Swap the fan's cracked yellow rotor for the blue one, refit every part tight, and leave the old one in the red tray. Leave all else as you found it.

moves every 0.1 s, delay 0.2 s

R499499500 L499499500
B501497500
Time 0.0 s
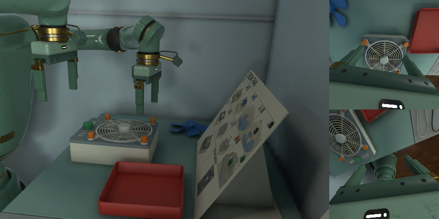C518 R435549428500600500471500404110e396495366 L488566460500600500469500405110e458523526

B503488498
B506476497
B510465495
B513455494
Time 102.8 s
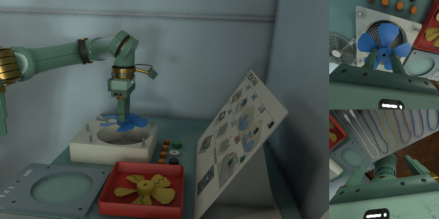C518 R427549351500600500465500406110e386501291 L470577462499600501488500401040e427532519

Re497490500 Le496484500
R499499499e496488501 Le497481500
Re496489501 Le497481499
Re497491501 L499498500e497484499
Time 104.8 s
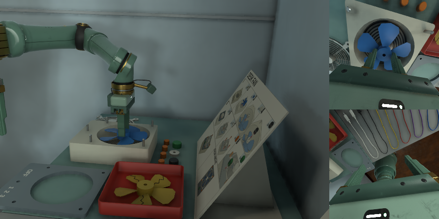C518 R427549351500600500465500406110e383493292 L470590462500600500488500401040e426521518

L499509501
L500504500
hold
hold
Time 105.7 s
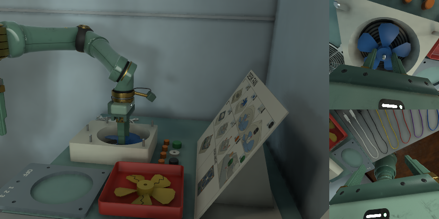C518 R427549351500600500465500406110e383493292 L470595462500600500488500401053e426522518

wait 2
L501489500
L506480500
L519478499
L533482497500499500497
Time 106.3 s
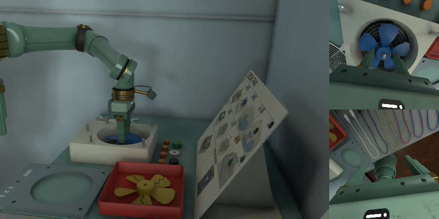C518 R427549351500600500465500406110e383493292 L471591462500600500488500401053e426521518

L544489496
L548497496
L548504496e526499470
L547510497
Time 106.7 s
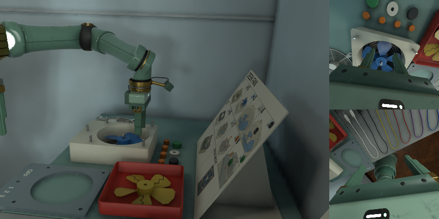C518 R427549351500600500465500406110e383493292 L488586460499600500489500401050e435520509

L541516497
L533520498
L524518499
L516513499
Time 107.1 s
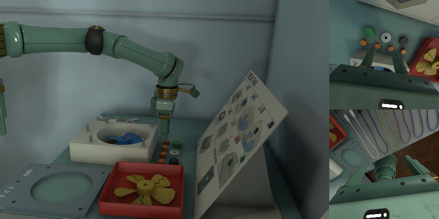C518 R427549351500600500465500406110e383492292 L505592458499600500489500401050e445523496

L508507499
L503503500
hold
hold
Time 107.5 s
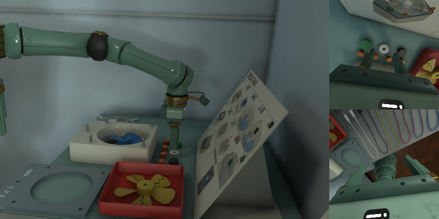C518 R427549351500600500465500406110e383492292 L510596458500600500489500401050e447525491

hold
L500507501
L500515501
L500517501
L500513501
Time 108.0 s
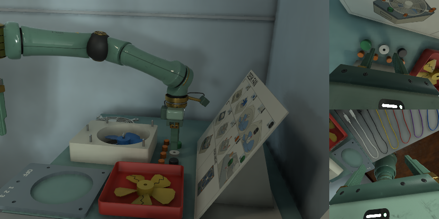C518 R427549351500600500465500406110e383492292 L510598458500600500489500401050e447527490

L500508500
L500504500
L499502500
hold
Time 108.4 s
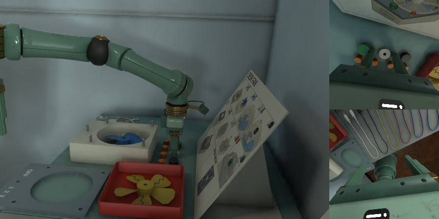C518 R427549351500600500465500406110e383492292 L510604458500600500489500401050e447529489

hold
L500499500500500500460
L500499500500500500460
L500499500500500500460
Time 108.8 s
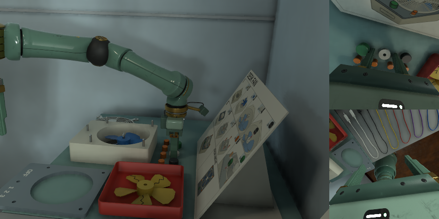C518 R427549351500600500465500406110e383492292 L510604458500600500489500401050e447529489

L499499500500500500490
L499499500500500500490
L500500500500500500490
L500500500
hold
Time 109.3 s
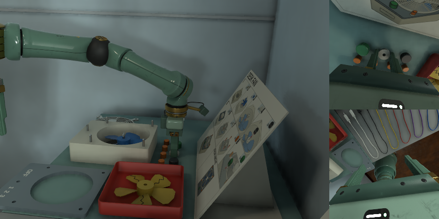C518 R427549351500600500465500406110e383492292 L510604458500600500489500401031e447529489

hold
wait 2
L499488500
L497476500
L487466501
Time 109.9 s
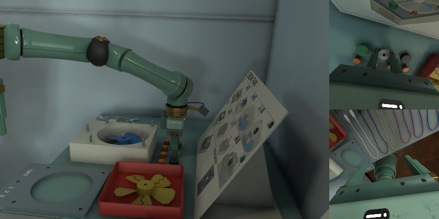C518 R427549351500600500465500406110e383492292 L510602458500600500489500401031e447529490

L475462502
L463466503
L454473503e476484535
L449480504e473487534
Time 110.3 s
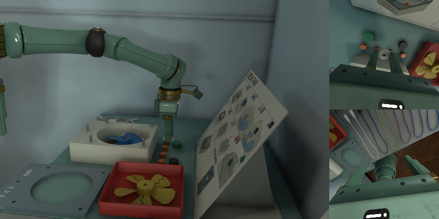C518 R427549351500600500465500406110e383492292 L501588459501600500489500401031e442521501

L448483504
L451485503
L456488503
L467491502500501501500
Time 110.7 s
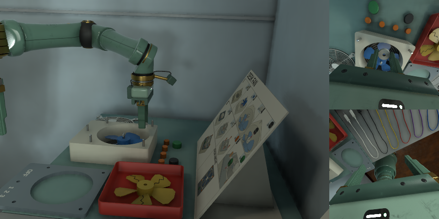C518 R427549351500600500465500406110e383492292 L478579461501600500489500401031e430518514

L476493502
L487496501500500501500
hold
hold
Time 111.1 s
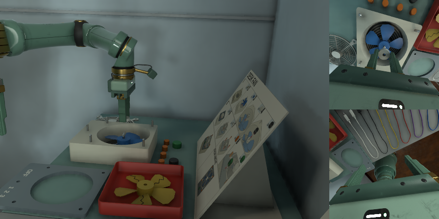C518 R427549351500600500465500406110e383492292 L470577462501600500488500401031e424518519

hold
hold
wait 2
L500509500
L500519500
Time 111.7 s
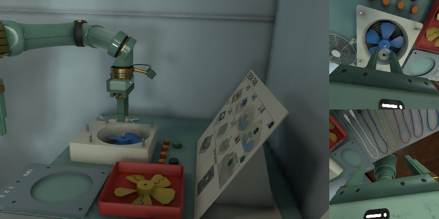C518 R427549351500600500465500406110e383492292 L470577462500600500488500401031e424518519

L501524500
L501523500
L500520500
L499516500
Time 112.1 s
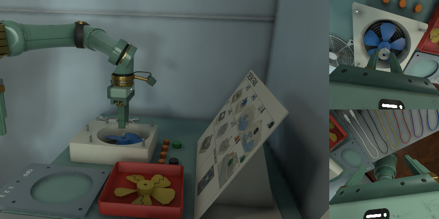C518 R427549351500600500465500406110e383492292 L470585462500600500489500401031e425520519

L499512500
L500509500
hold
hold
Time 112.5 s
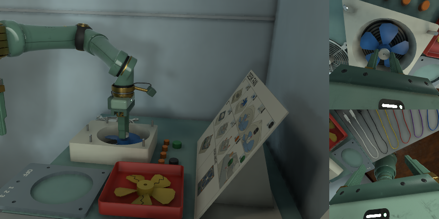C518 R427549351500600500465500406110e383492292 L470592462500600500488500401031e426521518

hold
L499500500500500500513
hold
hold
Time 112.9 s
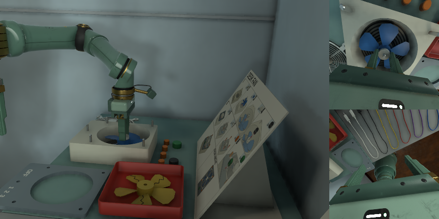C518 R427549351500600500465500406110e383492292 L470593462500600500488500401033e426522518

hold
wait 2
L502488499
L507478497
L520475491
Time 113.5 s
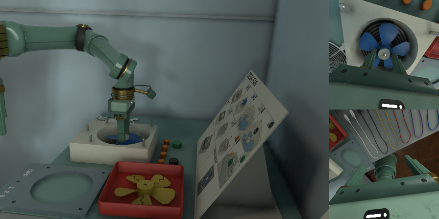C518 R427549351500600500465500406110e383492292 L471590462500600500488500401044e426521518

L533479485500500500503
R500500500 L543486480e531492470
L546494479e532494465
L547505479e530500462
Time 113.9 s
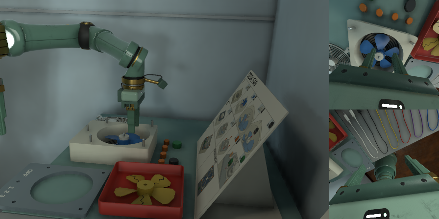C518 R427549351500600500465500406110e383492292 L483583456500600500488500401047e435518510

L544515480
L538523483
L533525485
L525521489
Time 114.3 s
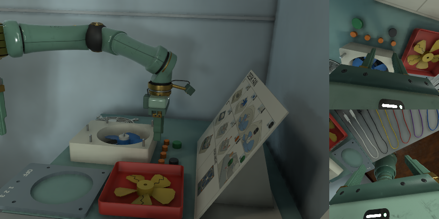C518 R427549351500600500465500406110e383492292 L503589446499600500488500401047e446520493

L517514493
L509507497
L503503499
hold
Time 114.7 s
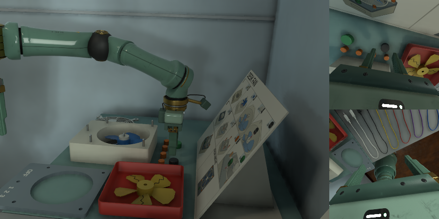C518 R427549351500600500465500406110e383492292 L509594443500600500488500401047e450525483

hold
hold
L499509500
L500518500
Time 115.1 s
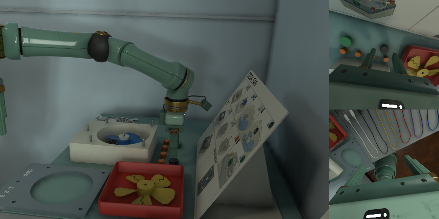C518 R427549351500600500465500406110e383492292 L509595443500600500488500401047e450525484

L500519499
L500515499
L499510500
L499506501
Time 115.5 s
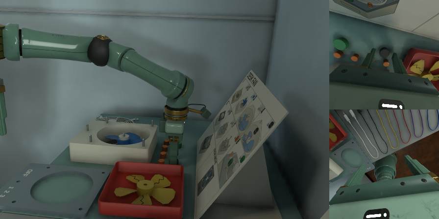C518 R427549351500600500465500406110e383492292 L509602443500600500489500401047e450529482

hold
L500500500
L500499500500500500460
L499499500500500500460
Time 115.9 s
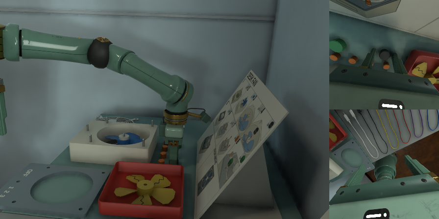C518 R427549351500600500465500406110e383492292 L509604443500600500489500401047e450529482

L499499500500500500465
hold
hold
hold
hold
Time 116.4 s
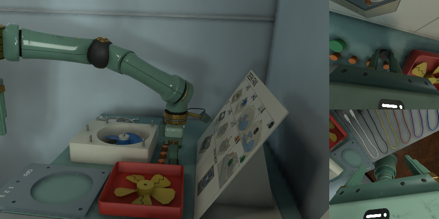C518 R427549351500600500465500406110e383492292 L509604443500600500488500401026e450529482

hold
L499488500
L497475501
L487464506
L474461511500497500500
L463466517500480501500e481476539
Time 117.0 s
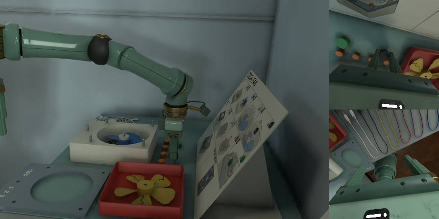C518 R427549351500600500465500406110e383492292 L507595444501600500488500401026e449525486

L455475520500463501500e476478541
L451482521500454501500
L450485522499452502500
L453486521499451502500
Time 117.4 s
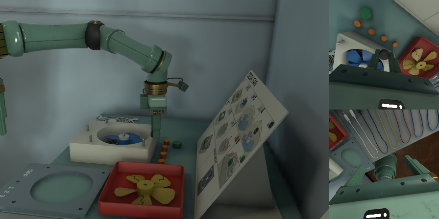C518 R427549351500600500465500406110e383493292 L490583452502600500533500405026e439516504

L457488519500451501500
L466491515500451501500
L476494510499455501500
L488497505500471501500
